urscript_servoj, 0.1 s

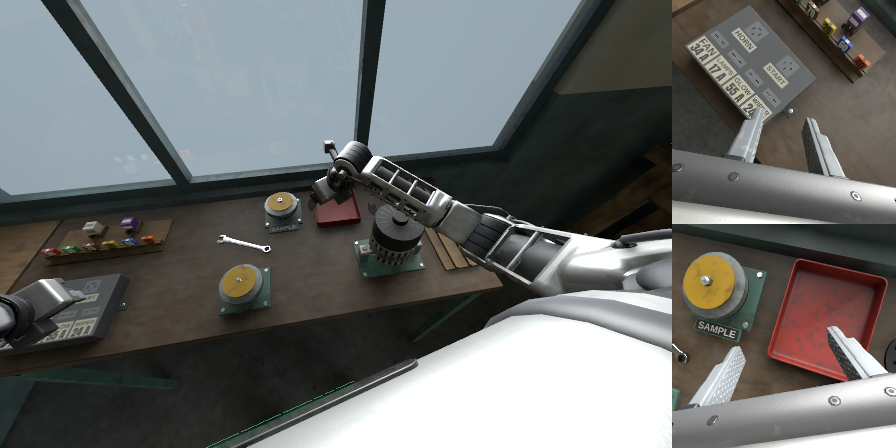R joints 35 28 -41 93 -146 76 22, 543 -153 887, 46 15 -88, 30 -96 -1, 90. L joints 49 84 -77 123 -148 62 86, 410 405 926, 52 27 -81, 45 -89 0, 42. Torso joints 478. Base. Head -20 52. Camera 111 -26 1344, 58 -21 -79, -34 -94 0
servoj([0.6154, 0.4918, -0.7211, 1.6276, -2.5526, 1.3194, 0.3790]) # right
rq_move(46) # right
servoj([0.8498, 1.4668, -1.3355, 2.1541, -2.5884, 1.0756, 1.4974]) # left
rq_move(158) # left
set_torso([0.478])
set_base([0.000, 0.000, 0.0000])
set_head([-0.3493, 0.9060])

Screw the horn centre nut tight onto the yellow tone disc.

servoj([0.6278, 0.5294, -0.6716, 1.5489, -2.5661, 1.3055, 0.4318]) # right
set_base([0.000, 0.000, -0.0001])
